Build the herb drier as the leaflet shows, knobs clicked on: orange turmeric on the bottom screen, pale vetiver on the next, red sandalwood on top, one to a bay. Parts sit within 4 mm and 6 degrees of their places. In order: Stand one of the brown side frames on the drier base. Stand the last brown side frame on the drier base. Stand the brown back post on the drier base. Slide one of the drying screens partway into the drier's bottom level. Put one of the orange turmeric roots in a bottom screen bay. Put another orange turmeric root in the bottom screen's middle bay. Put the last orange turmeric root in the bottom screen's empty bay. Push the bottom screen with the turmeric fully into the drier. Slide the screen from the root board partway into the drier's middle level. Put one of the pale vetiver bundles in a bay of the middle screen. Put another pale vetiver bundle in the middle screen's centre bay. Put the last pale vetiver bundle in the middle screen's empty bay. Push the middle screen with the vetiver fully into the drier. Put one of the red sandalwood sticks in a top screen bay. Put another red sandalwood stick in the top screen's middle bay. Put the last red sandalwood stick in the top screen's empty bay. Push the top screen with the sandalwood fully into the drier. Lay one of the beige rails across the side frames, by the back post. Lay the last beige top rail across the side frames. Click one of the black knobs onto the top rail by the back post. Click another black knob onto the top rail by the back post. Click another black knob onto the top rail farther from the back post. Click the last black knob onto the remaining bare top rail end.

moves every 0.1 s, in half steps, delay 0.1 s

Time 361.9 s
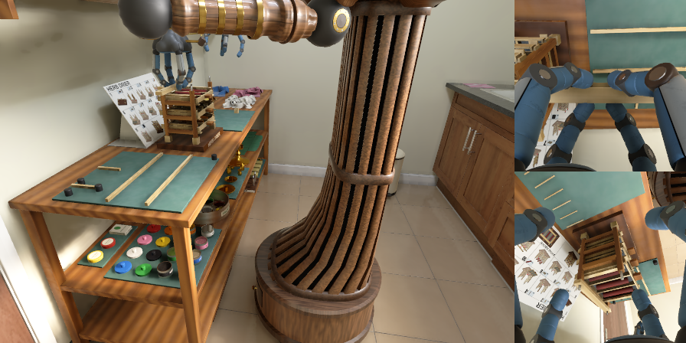C526 R461529658486597479518481403140t500420679i579500679m500579679r421500679e562500704 L431546532500600500556500417032t500526678i526501678m498474677r474498678e446492428

L523486599e470488600
L523498599e475498596
L523500599e480500599
L524498601t499492496i492492496m508509496e485498602
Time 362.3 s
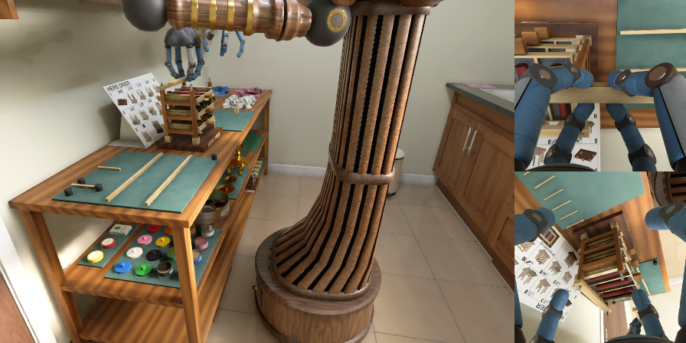C526 R461529658486597479518481403140t500420679i579500679m500579679r421500679e562500704 L436544555501600499556499417032t500526678i526501678m498474677r474498678e440489449

L524498601e490494600
L523500599e496496597
L523504591e500502589
L520506580e503508584
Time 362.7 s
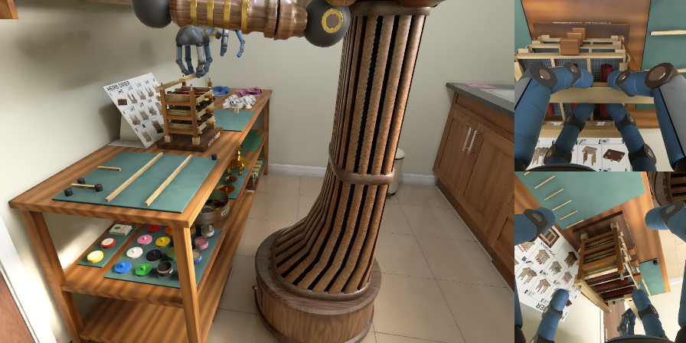C526 R461529658486597479518481403140t500420679i579500679m500579679r421500679e562500704 L440544577501600499556499417032t500525678i526501678m499474678r474498678e438487472

L514508558e503508557
L510512535e503504534
L506508513e501508520
L502500501e500508508
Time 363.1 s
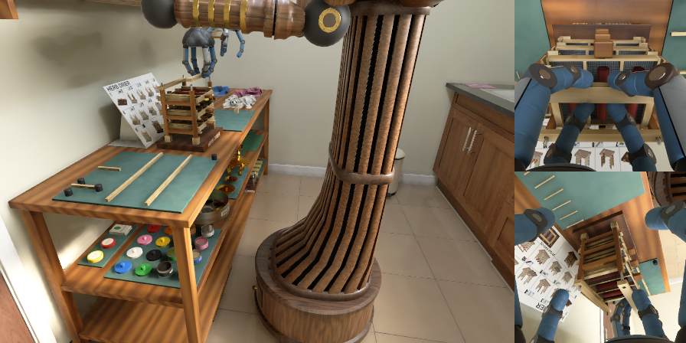C526 R461529658486597479518481403140t500420679i579500679m500579679r421500679e562500704 L443547589501600499556499417032t500525678i526501678m499474678r474498678e438488485

L501498498502500501500e500502500
hold
hold
L503504495
